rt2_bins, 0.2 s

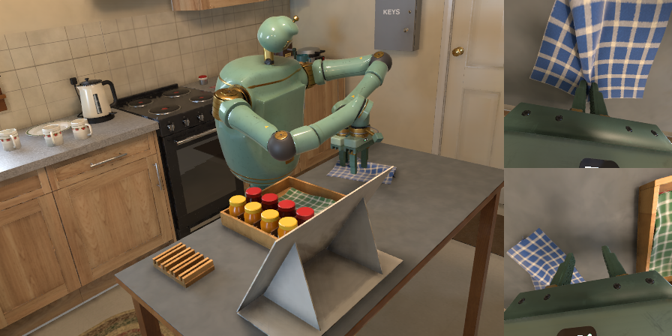R 494 -63 94, 0 1 -100, -11 -99 -1, 51. L 343 104 16, 0 0 -100, -10 -99 0, 9. Base. Camera 1127 -1287 716, -62 67 -40, 76 65 -9

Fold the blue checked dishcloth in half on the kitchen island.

0 128 128 128 128 128 128 137 127 119 128 128 128 128 241 129 138 128
